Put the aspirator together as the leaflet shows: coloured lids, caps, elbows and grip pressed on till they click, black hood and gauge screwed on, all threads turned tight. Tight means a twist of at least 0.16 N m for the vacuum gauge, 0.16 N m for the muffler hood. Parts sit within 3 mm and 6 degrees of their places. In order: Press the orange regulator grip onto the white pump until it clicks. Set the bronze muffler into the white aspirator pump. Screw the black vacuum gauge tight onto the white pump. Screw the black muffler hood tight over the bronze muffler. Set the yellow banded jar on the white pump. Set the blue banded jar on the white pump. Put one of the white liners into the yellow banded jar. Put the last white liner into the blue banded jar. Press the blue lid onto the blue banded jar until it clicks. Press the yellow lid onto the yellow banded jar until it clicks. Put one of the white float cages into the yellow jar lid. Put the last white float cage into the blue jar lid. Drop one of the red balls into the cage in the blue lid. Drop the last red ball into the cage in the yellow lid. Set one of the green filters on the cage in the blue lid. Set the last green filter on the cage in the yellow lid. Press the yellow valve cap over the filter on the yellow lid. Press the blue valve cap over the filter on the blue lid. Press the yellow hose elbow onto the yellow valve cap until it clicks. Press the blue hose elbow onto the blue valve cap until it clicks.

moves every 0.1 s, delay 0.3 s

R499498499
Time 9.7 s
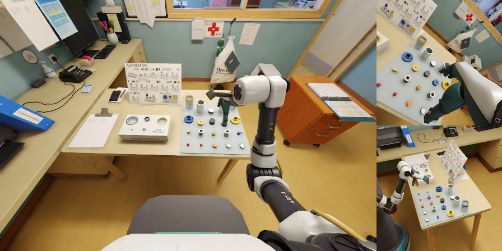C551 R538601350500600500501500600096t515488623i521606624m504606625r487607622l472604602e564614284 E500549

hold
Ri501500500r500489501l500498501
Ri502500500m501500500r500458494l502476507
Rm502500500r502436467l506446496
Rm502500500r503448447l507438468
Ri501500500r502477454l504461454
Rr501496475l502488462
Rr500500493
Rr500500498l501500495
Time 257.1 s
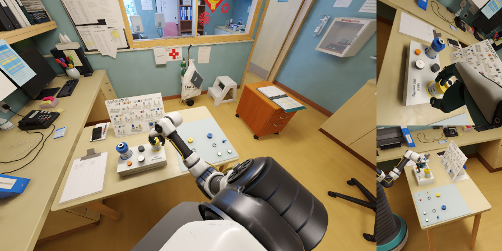C545 R458651363500600500403500525037t515521625i523573625m506573625r490540566l479539560e525629298 E457545

R551523498
R550524498
R549525498
R549527498
R546529498
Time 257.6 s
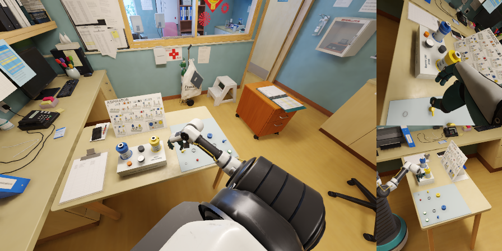C545 R485662362500600500403500525037t515521625i523573625m506573625r490540566l479539560e560622298 E457545

R542532499
R535533499
R525530499
R513522499
R504513499
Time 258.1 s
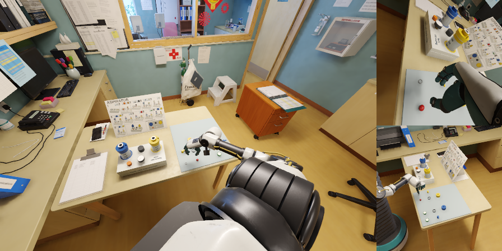C545 R508677361500600500403500525037t515521625i523573625m506573625r490540566l479539560e581606298 E457545

R500505500
hold
hold
hold
hold
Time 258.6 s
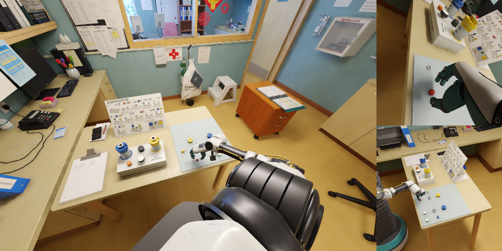C545 R516687361500600500403500525037t515521625i523573625m506573625r490540566l479539560e581608296 E457545

hold
R498498500
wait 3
R499503500t500508500i500496500m500495500
R499508499
R498511499i500496500m500495500
R498512499t500506500i500495500m500495500
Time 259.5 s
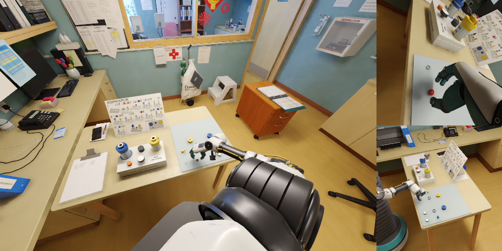C545 R515687361500600500403500525037t515521625i523573625m506573625r490540566l479539560e581608296 E457545

R498512500t500505500m500495500
R499511499t500505500i500495500m500495500
R498505500t500506500i500495500m500495500
R499501499t500506500i500495500m500495500
Rt500502500i500495500m500495500
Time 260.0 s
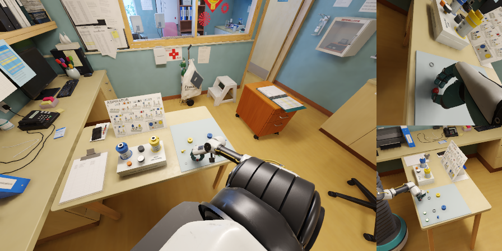C545 R515694361500600500403500525018t515532625i523566625m506564625r490540566l479539560e577613294 E457545

Rt500500499i500495500m500500499
Ri500495500
Rt500506499i500499500m500497499
Rt501510498i500499499m500495499r500500499l500500498
R499498500r500500497
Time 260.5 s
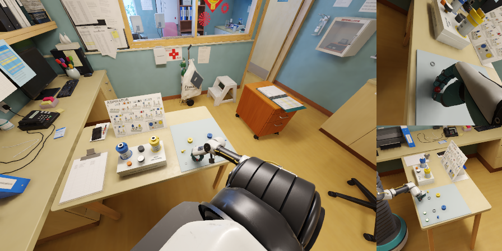C545 R515695361500600500403500525012t515534625i524559626m506561626r490540566l479539560e575614294 E457545

R499492500t501508498l500500497
R498484500t500507498i499497499r500500497
R493472501r499501498l500501498
R486462502
R476456505
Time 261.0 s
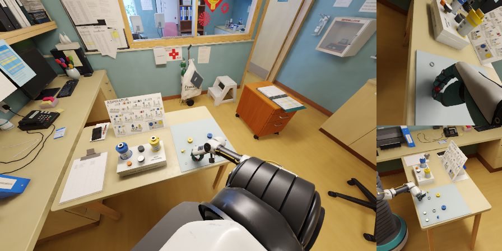C545 R515693361500600500403500525010t516536625i524560625m506561626r491540563l479539557e576614294 E457545

R467456507
R460457509
R457460510
R456464510
R453465510
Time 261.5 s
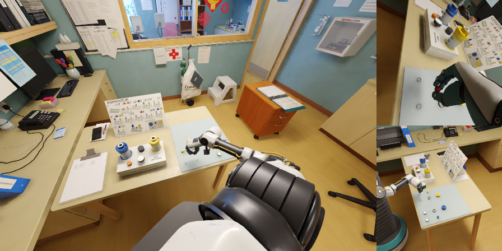C545 R505674364500600500403500525010t516536625i524560625m506561626r490541561l478540556e579608299 E457545

R452469511
R450471511
R449476511
R447479512
R446484512
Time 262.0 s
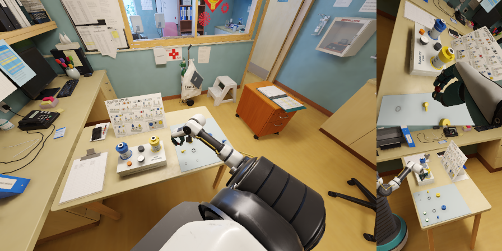C545 R483657370500600500403500525010t516536625i524560625m506561626r490541561l478540556e559619304 E457545

R446487512m500495498r500500499l501500499
R449491511
R454494510t500508498m500494498r500501498l501500498
R468499506
R481503503l500500499
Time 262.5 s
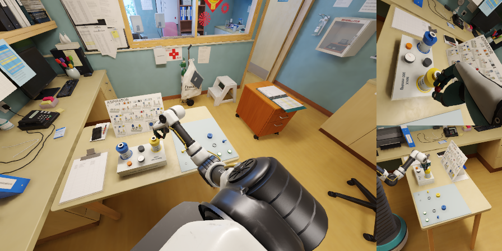C545 R456649376500600499403500525010t516536625i524560625m506561626r490541561l479540555e523624308 E457545

R493504500
hold
hold
hold
hold
